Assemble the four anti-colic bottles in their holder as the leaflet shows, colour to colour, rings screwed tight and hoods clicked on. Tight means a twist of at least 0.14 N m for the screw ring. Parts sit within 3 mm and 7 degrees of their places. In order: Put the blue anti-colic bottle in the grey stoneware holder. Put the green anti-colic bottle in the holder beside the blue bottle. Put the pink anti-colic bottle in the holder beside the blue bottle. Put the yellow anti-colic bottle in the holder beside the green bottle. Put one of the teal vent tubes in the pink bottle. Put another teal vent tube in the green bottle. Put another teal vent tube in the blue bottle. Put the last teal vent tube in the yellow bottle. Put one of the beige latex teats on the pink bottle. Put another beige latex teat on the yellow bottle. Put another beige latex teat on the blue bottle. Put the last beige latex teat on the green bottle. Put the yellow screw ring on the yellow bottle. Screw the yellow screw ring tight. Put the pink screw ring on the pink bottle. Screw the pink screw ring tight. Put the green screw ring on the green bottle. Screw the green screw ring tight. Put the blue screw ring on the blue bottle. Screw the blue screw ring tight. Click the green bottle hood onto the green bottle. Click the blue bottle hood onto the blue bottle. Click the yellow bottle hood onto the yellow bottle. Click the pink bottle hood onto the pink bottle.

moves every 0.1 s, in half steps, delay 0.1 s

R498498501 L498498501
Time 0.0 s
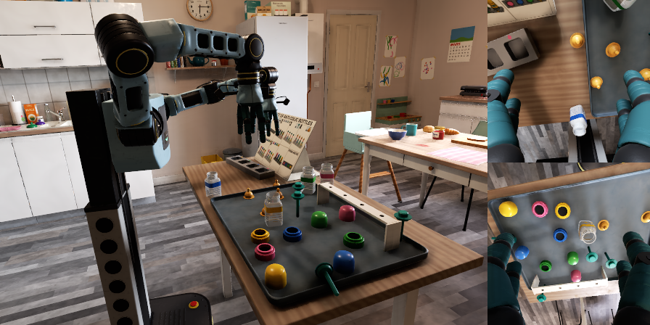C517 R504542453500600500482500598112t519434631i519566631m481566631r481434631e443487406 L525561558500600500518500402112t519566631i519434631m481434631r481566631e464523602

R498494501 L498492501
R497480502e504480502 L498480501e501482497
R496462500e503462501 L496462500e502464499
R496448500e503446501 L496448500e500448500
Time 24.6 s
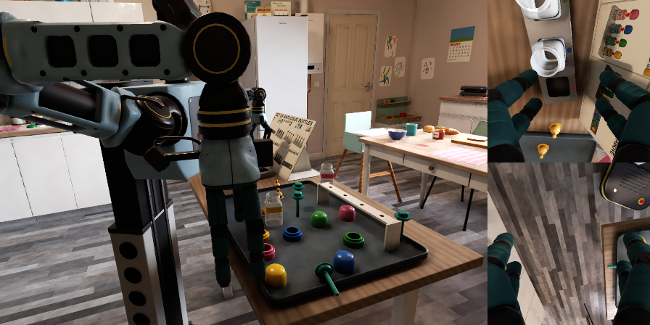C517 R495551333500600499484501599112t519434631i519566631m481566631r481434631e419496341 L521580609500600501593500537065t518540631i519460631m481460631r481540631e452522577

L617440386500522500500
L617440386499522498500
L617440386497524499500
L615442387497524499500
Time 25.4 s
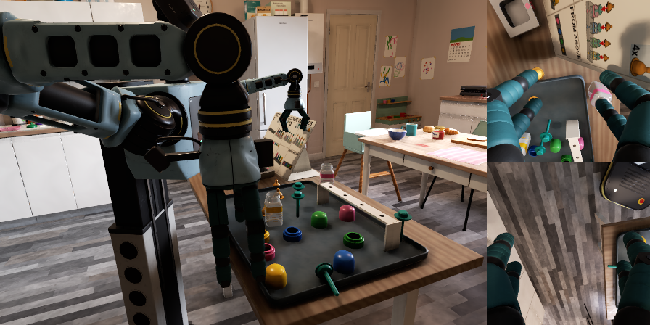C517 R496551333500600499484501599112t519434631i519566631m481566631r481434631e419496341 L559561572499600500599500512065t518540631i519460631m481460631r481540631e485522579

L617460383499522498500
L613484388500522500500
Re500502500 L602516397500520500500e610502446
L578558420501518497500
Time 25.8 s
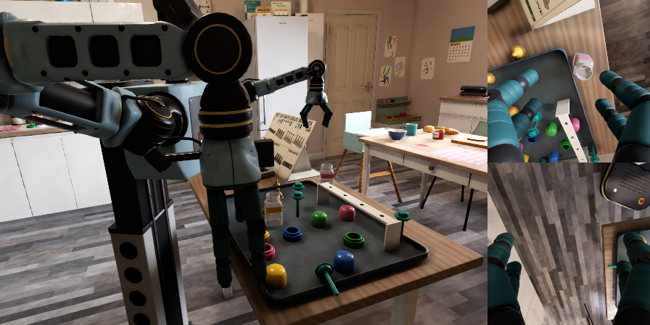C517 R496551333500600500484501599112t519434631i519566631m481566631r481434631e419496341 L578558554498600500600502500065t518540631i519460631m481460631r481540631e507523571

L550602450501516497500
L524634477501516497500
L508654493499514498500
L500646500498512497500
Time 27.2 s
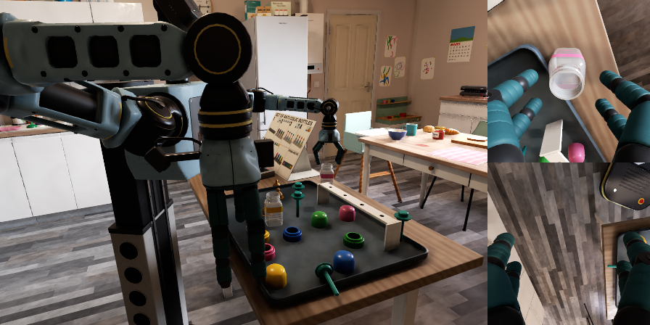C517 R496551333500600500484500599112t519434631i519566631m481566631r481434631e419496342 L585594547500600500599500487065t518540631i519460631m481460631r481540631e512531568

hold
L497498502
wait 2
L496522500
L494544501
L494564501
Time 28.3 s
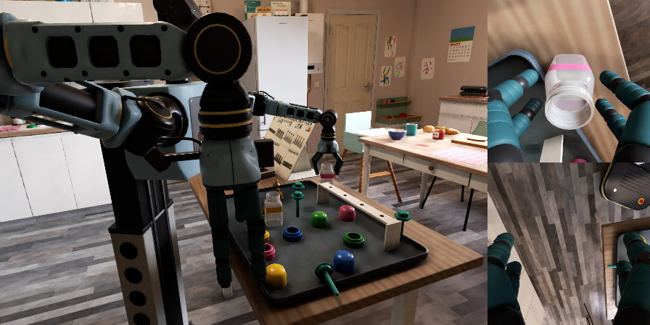C517 R496551333500600500484500599112t519434631i519566631m481566631r481434631e419496342 L584607547500600500599500487065t518540631i519460631m481460631r481540631e512535567

hold
hold
Lt500494501i500506500m500506500r500494500
Lt500488501i500512500m500512500r500488500
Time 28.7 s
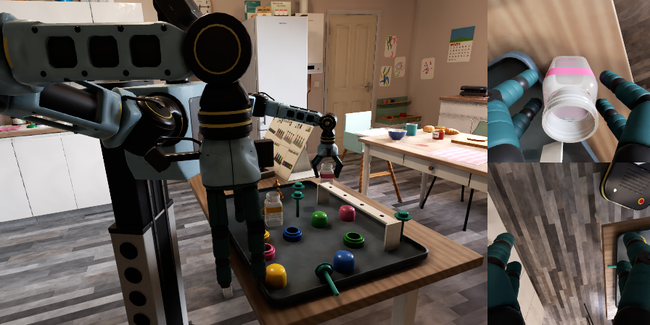C517 R496551333500600500484500599112t519434631i519566631m481566631r481434631e419496342 L584608547500600500599500487063t518539631i519460631m481461631r481539631e512535567

Lt500488500i500512500m500512500r500488500
Lt500488500i500512500m500512500r500488500
Lt500496499i500507499m500507499r500494499
Lt500489497i500519495m500519495r500483496
Lt500482494i500530490m500530490r500472491
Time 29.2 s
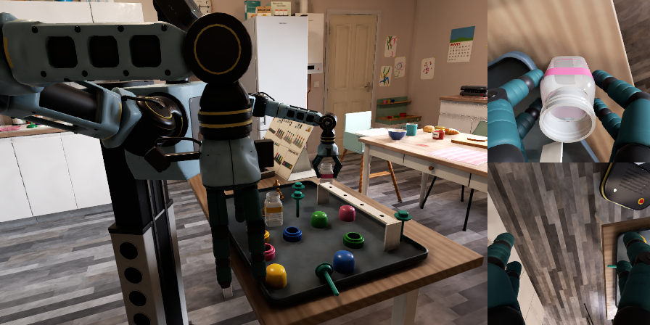C517 R496551333500600500484500599112t519434631i519566631m481566631r481434631e419496342 L584608547500600500599500487050t518532632i519466632m481467632r481533632e512535567

Lt500480494i500531490m500531490r500470490
Lr500470490
hold
hold
L498474501
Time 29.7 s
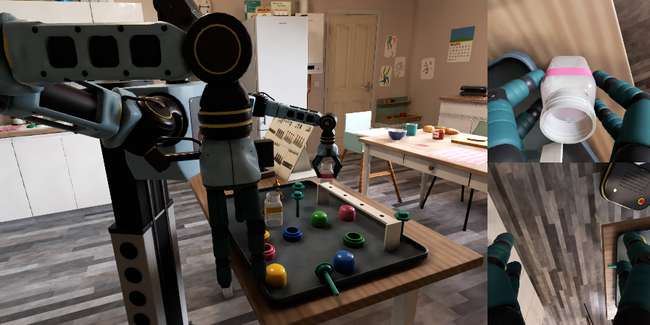C517 R496551333500600500484500599112t519434631i519566631m481566631r481434631e419496342 L584608547500600500599500487048t518531631i519468631m481468631r481532631e512535567

L498446501
L498404501500496500500
L498374501500490500500
L496352500500486500500
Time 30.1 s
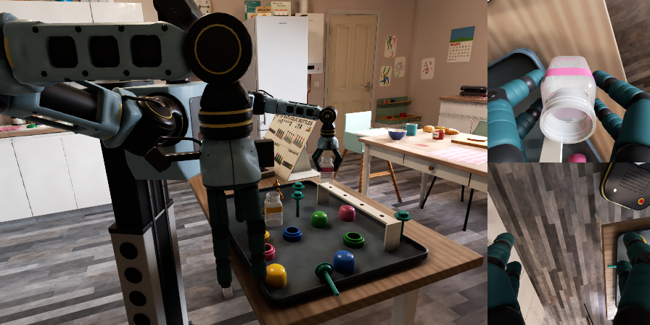C517 R496551333500600500484500599112t519434631i519566631m481566631r481434631e419496342 L584596547500600500599500489048t518531631i519468631m481468631r481532631e511532568

L488348507498482501500
L463364524499478503500
L434388545499476503500
L403422568499474503500
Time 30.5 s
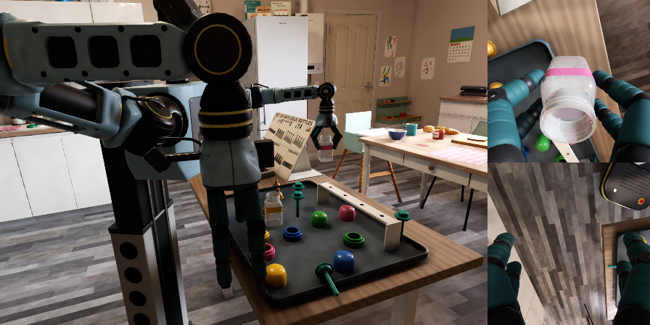C517 R496552333500600500484500599112t519434631i519566631m481566631r481434631e419496342 L580574550500600500600500500048t518531631i519468631m481468631r481532631e506527572

L381454583501472502500
L368484591499470503500
L364502593499470503500e356482535
L364516593499470503500e354484520
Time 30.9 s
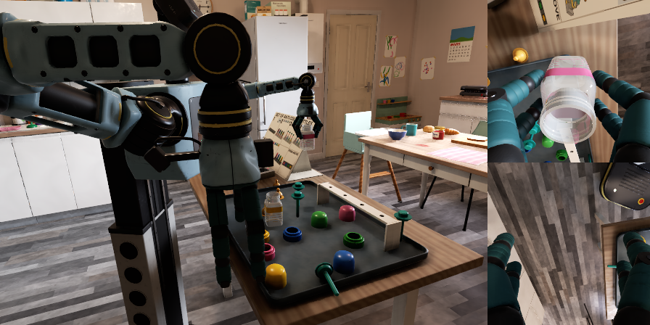C517 R495551333500600500484500599112t519434631i519566631m481566631r481434631e419496341 L560569565501600500599499516048t518531631i519468631m481468631r481532631e486523579

L364524593499470503500e356488507
L364534593499470503500e361490495
L366540592498472501500
L370554587498472501500
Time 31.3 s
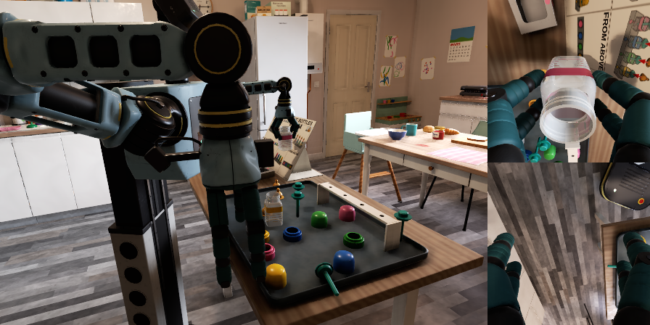C517 R496551333500600500484500599112t519434631i519566631m481566631r481434631e419496341 L539573580500600500595500533048t518531631i519468631m481468631r481532631e462521580

L379568582499474503500
L397590569501478502500e423496475
L418604554501482502500e448504482
L447600536501486502500e474512492
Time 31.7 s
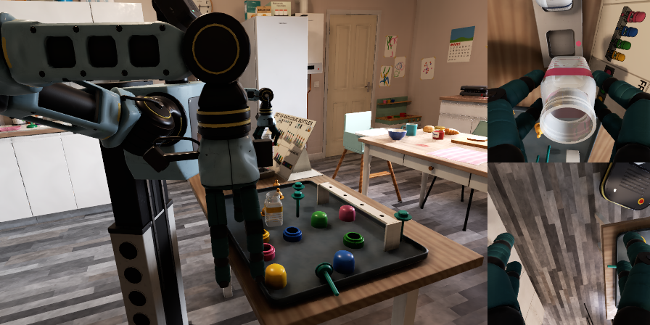C517 R495551333500600500484500599112t519434631i519566631m481566631r481434631e419497341 L522587592500600499589500545048t518531631i519468631m481468631r481532631e448520576

L472584519e495506499
L488554507e504506502
Re500502500
Le503500501
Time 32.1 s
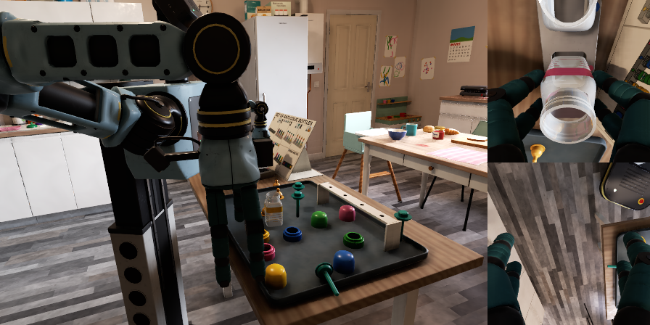C517 R495551333500600500484500599112t519434631i519566631m481566631r481434631e419496341 L518598595499600499588501548048t518531631i519468631m481468631r481532631e448521576

hold
hold
hold
hold
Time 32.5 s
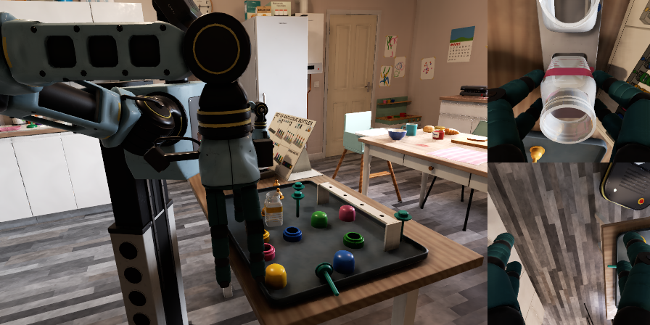C517 R495551333500600500484500599112t519434631i519566631m481566631r481434631e419496341 L518598595499600500588501548048t518531631i519468631m481468631r481532631e448521576

L502510499501500497500
L502522499
L500532500
L500536500
L500536500
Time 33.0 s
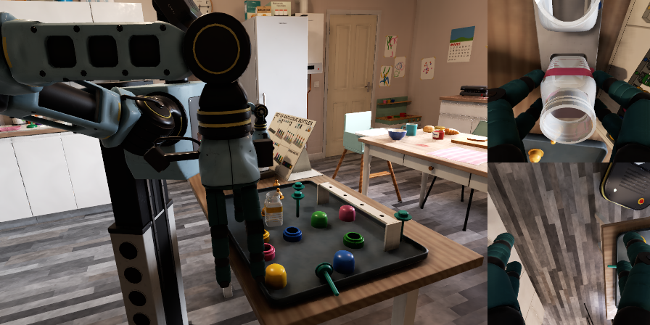C517 R495551333500600500484500599112t519434631i519566631m481566631r481434631e419496341 L518602595500600500588500548048t518531631i519468631m481468631r481532631e449521576

L500534500
hold
L500512500
hold
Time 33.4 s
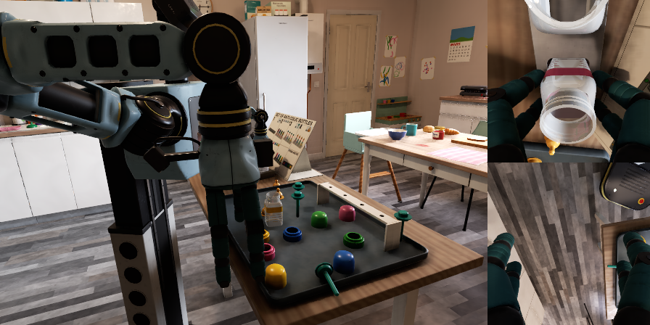C517 R495551333500600500484500599112t519434631i519566631m481566631r481434631e419496341 L518607595500600500588500548048t518531631i519468631m481468631r481532631e450522577

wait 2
Lt500490499i500516497m500516497r500484497
Lt500499500i500499500m500499500r500499500
Lt500502500i500498500m500498500r500502500
Lt500504500i500496500m500496500r500504500
Lt500507500i500494500m500493500r500507500
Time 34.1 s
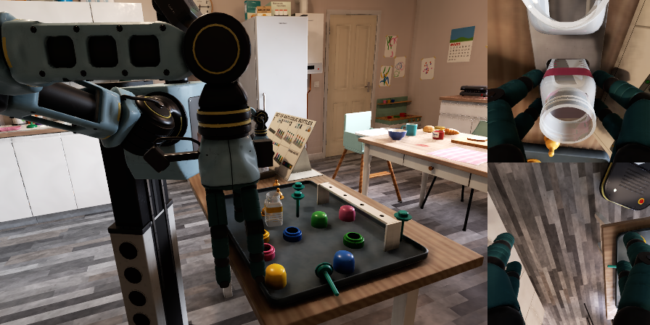C517 R495551333500600500484500599112t519434631i519566631m481566631r481434631e419496341 L518607595500600500588500548052t518533631i519465631m481466631r481534631e451522577

Lt500507500i500494500r500507500
Li500496500m500496500r500504500
Lt500502500i500499500
L498484501
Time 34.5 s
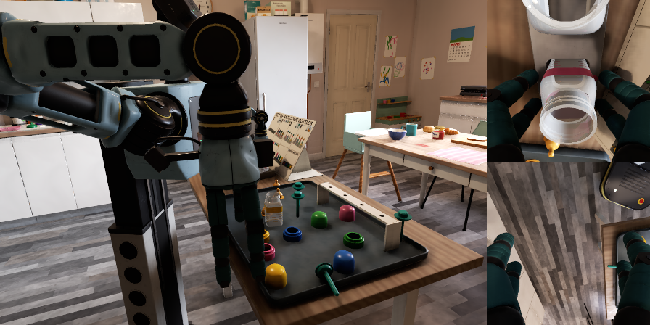C517 R495551333500600500484500599112t519434631i519566631m481566631r481434631e419496341 L518607595500600500588500548065t518540631i519460631m481460631r481540631e451522577

L498460501e483502494
L501432490500502500500
L507410473499506498500
L515402443500514500500
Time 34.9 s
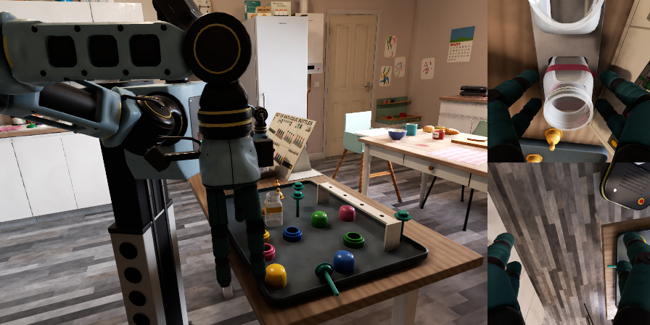C517 R495551333500600500484501599112t519434631i519566631m481566631r481434631e419496341 L518600594501600500588499548065t518541631i519460631m481460631r481540631e447521576

L525404407500524500500e493488495
L532412380500534500500e500494500
L533418361498540501500e517498506
L531422355498546501500e532500511
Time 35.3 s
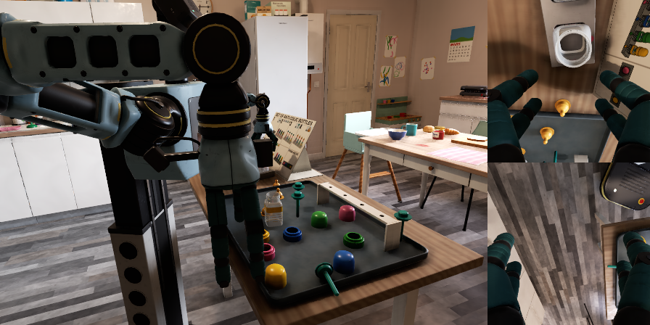C517 R495551333500600500484500599112t519434631i519566631m481566631r481434631e419497341 L522585579501600500594499535065t518541631i519460631m481460631r481540631e447519575

L528424352498550501500e544502516
L523424348498552501500e562506519
L518424348498556501500e578510522
L514424349498558501500e596514523
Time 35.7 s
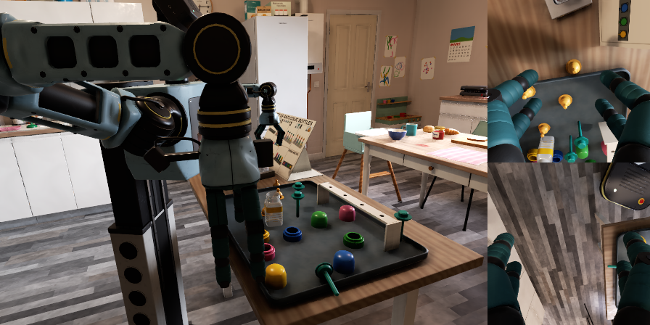C517 R495551333500600500484501599112t519434631i519566631m481566631r481434631e419497341 L527572555501600501600499509065t518541631i519460631m481460631r481540631e455520578

L509424349498560501500
L506424346498562501500
L501424347498562501500
L497424347498564501500
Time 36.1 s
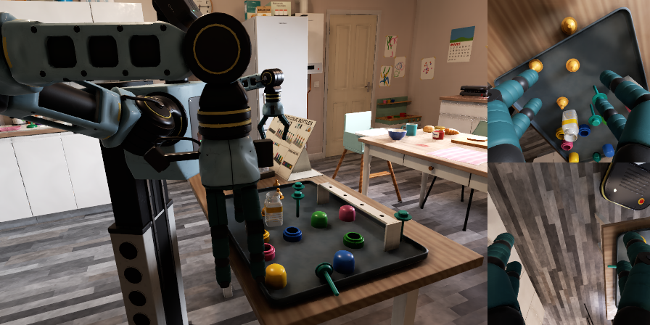C517 R495551333500600500484501599112t519434631i519566631m481566631r481434631e419496341 L528560531501600501597499476065t518541631i519460631m481460631r481540631e476521580

L492424347498564501500
L485426347498564501500
L482428346498564501500e687474403
L476436343498564501500e663450387
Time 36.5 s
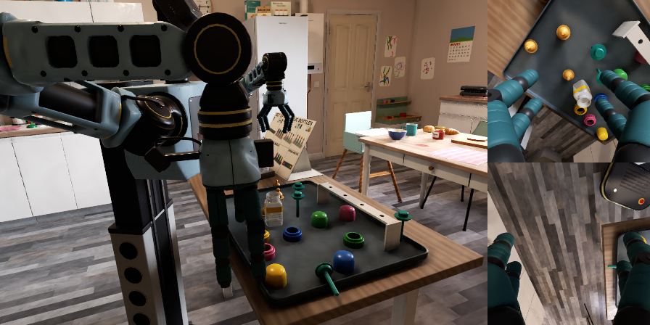C517 R496551333500600499484501599112t519434631i519566631m481566631r481434631e419496341 L527548506501600501582500443065t518541631i519460631m481460631r481540631e508520571

L470448341499562503500e635426373
L467478352499558503500e603432378
L469518375498552501500
L476566410498548501500
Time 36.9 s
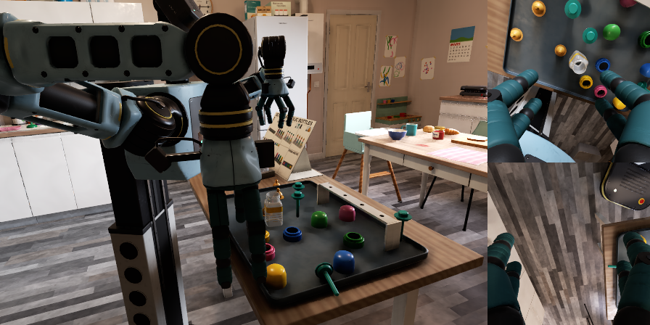C517 R496552333500600500484500599112t519434631i519566631m481566631r481434631e419497341 L523541481500600501559501419065t518541631i519460631m481460631r481540631e527510551

L484610449497546499500
L491642477496548500500
L496660493496546500500
L496666500497544499500e500576512
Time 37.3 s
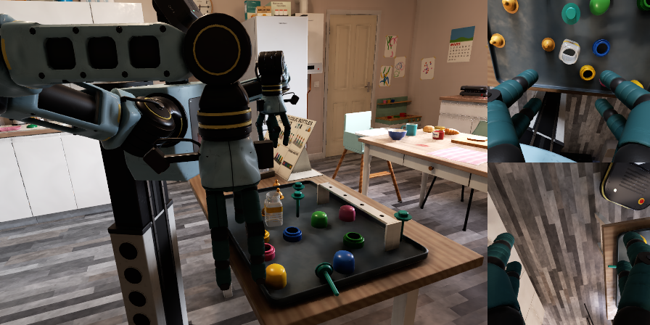C517 R496552333500600500484500599112t519434631i519566631m481566631r481434631e419497341 L521558472500600501536501407065t518541631i519460631m481460631r481540631e532519546

L494664501497540499500
L494646501497534499500
L494618501497524499500e492564502
L495582503
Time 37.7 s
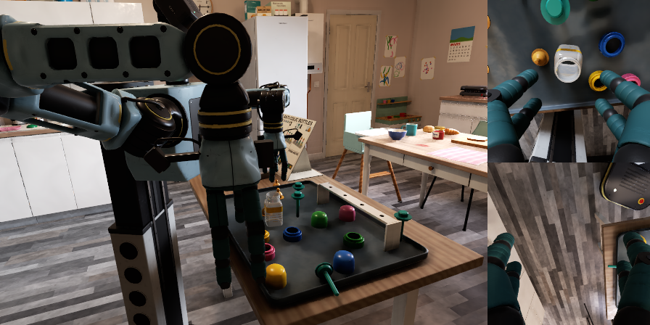C517 R496551333500600500484500599112t519434631i519566631m481566631r481434631e419497342 L521584472500600501515501401065t518541631i519460631m481460631r481540631e531530547

L495546503499506498500
L498522504
hold
hold
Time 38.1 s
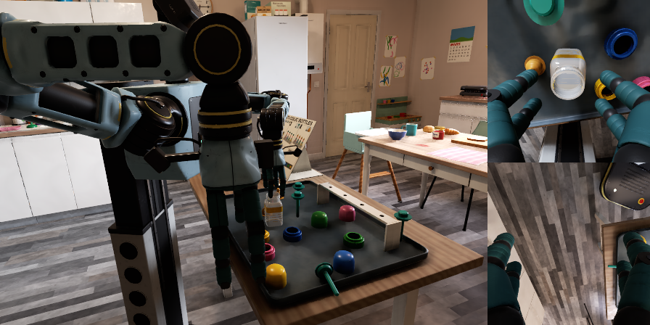C517 R496551333500600500484500599112t519434631i519566631m481566631r481434631e419496341 L521592472500600500511500401065t518541631i519460631m481460631r481540631e531533547

L498500501
L498502501
L497520502
L495544503
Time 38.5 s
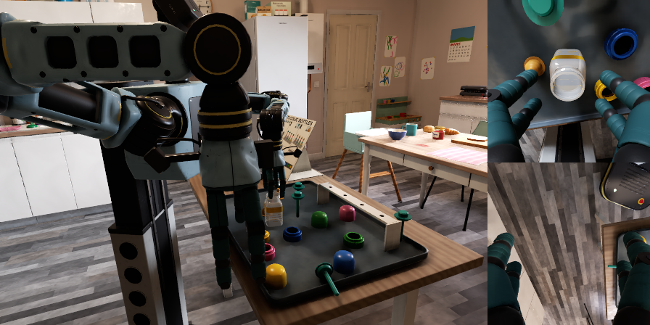C517 R496552333500600500484500599112t519434631i519566631m481566631r481434631e419496341 L521593472500600500511500401065t518541631i519460631m481460631r481540631e531534547

L493564504
L496572505
L498562504
L498546504
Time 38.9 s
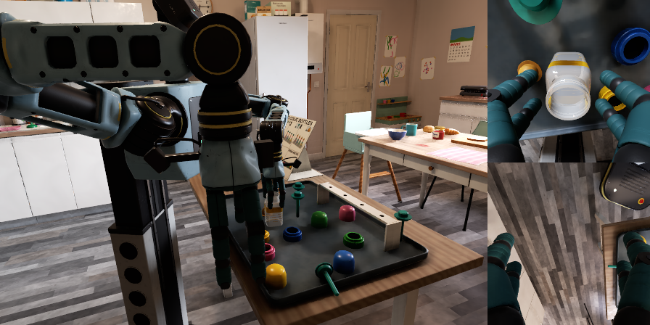C517 R496551333500600500484500599112t519434631i519566631m481566631r481434631e419496341 L521603472500600500511500401065t518541631i519460631m481460631r481540631e530539547

L497526502
hold
L498504501
Lt500494500i500506500m500505500r500494500
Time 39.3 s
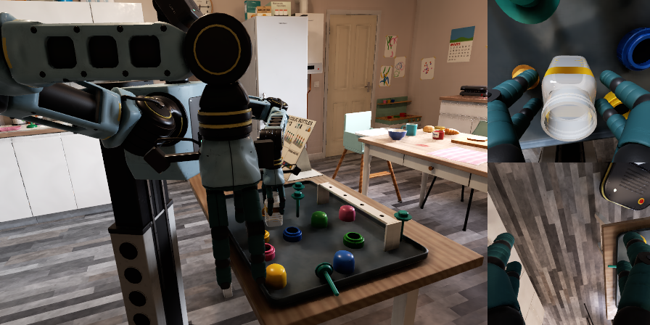C517 R496551333500600500484500599112t519434631i519566631m481566631r481434631e419496341 L520607472500600500511500401065t518541631i519460631m481460631r481540631e529540547

Lt500488500i500512500m500511500r500488500
Lt500488500i500512500m500511500r500488500
Lt500488500i500512500m500512500r500488500
Lt500497500i500506499m500506499r500494499
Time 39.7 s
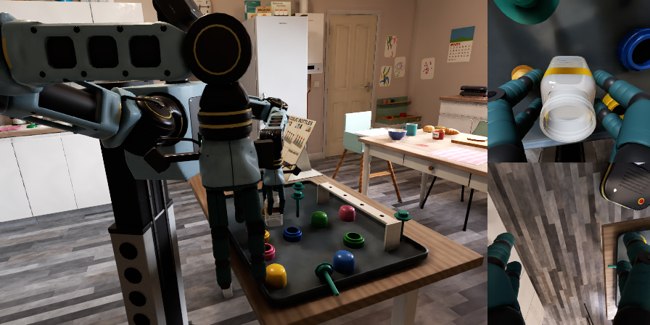C517 R496552333500600500484500599112t519434631i519566631m481566631r481434631e419496341 L520607472500600500511500401050t518532632i519466632m481466632r481532632e529540547

Lt500490498i500519496m500518496r500483496
Lt500482495i500530491m500529491r500472491
Lt500480494i500532490m500531490r500469490
hold
Lm500531490r500470490
hold
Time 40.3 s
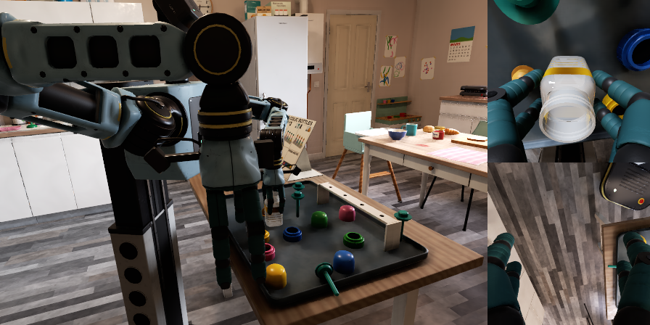C517 R496552333500600500484500599112t519434631i519566631m481566631r481434631e419496341 L520607472500600500511500401048t518531631i519467631m481467631r481531631e529540547

hold
L498472501500498500500
L498440501500496500500
L498398501500490500500
L499364503500484500500
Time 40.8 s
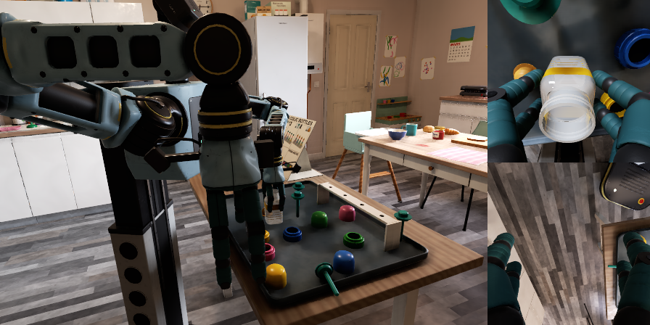C517 R496552333500600500484500599112t519434631i519566631m481566631r481434631e419496341 L520601472500600500512500401048t518531631i519467631m481467631r481531631e530537547

L498342504500478500500e509426504
L499334510500472500500
L506344534500470500500
L515362565501468502500
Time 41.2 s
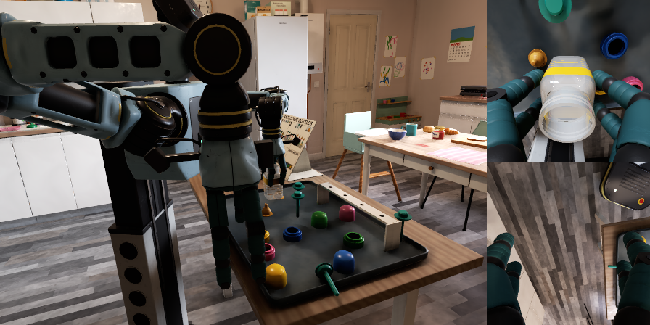C517 R496552333500600500484500599112t519434631i519566631m481566631r481434631e419497341 L521576472501600499525499403048t518531631i519467631m481467631r481531631e530525549

L527396607501464502500
L534430638501462502500
L535460660501460502500
L529482670501458502500
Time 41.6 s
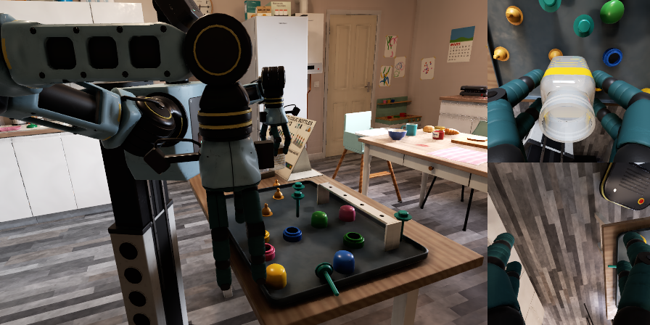C517 R496552333500600500484500599112t519434631i519566631m481566631r481434631e419497341 L526560489501600499544499410048t518531631i519467631m481467631r481531631e514521567

L524498673503456501500
L519506676503454501500
L514510675503454501500
L507512676503452501500e343508524
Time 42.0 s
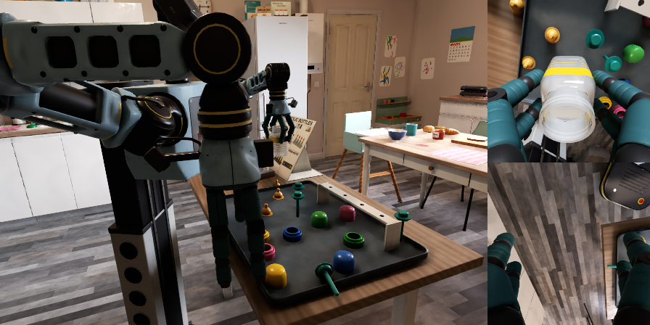C517 R496551333500600500484500599112t519434631i519566631m481566631r481434631e419497341 L531559517500600498564499423048t518531631i519467631m481467631r481531631e485522579

L499512678504452500500
L492512678504450500500
L483514678504450500500
L477514675503450501500e401504486
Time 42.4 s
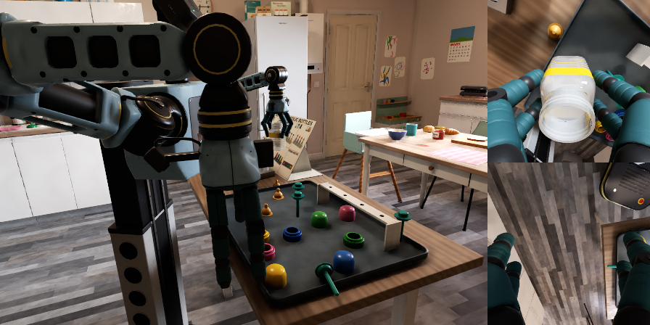C517 R496551333500600500484500599112t519434631i519566631m481566631r481434631e419497341 L532561545500600499582499443048t518531631i519467631m481467631r481531631e463523580

L468514676503450501500e416502482
L463512674503450501500e434502483
L454512672503450501500e442502483
L446514670503450501500
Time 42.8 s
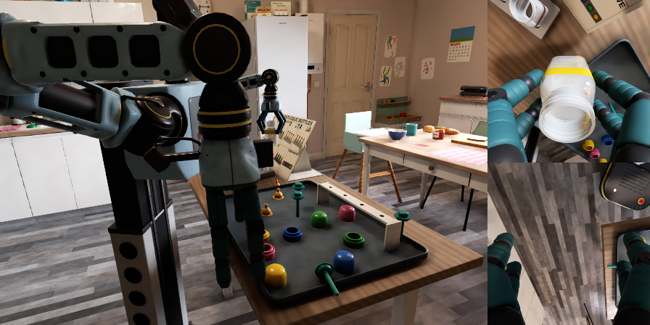C517 R495551333500600500484500599112t519434631i519566631m481566631r481434631e419497341 L527563573500600498595499468048t518531631i519467631m481467631r481531631e452523577

L438514668504452500500
L431514665504452500500e476496491
L425514662504454500500e482498492
L420514657503454501500e491500496
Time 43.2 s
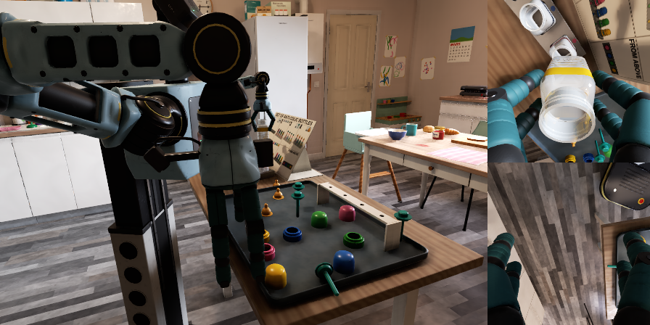C517 R495551333500600500484500599112t519434631i519566631m481566631r481434631e419497341 L518566600501600499600499495048t518531631i519467631m481467631r481531631e447523576

L414514654504456502500e503498501
L407516651504458502500e512498505
L403524647504460502500
L401534641503462501500
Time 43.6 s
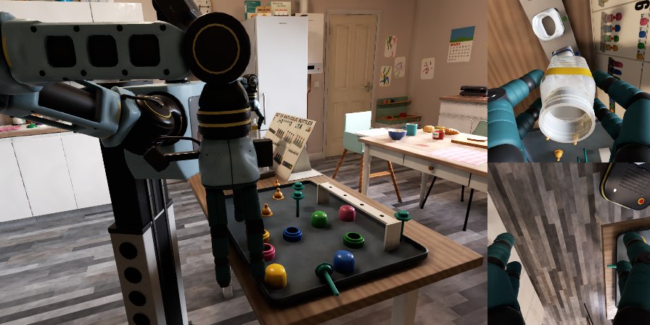C517 R495551333500600500484500599112t519434631i519566631m481566631r481434631e419496341 L505568625501600498598500519048t518531631i519467631m481467631r481531631e449523576

L400554630504464502500
L405576615505466501500
L424606588505468501500
L446624559505472501500
